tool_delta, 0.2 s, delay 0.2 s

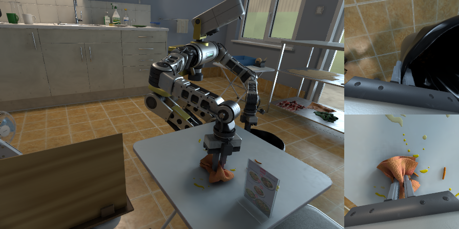R 178 456 579, -1 100 0, 98 1 21, 13. L 454 583 1041, 1 99 -12, 8 -12 -99, 6. Base. Camera 1012, 2 41 91, 100 -4 0

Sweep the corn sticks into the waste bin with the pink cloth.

R502592504499501459494 L500501499499500500494 B500500500
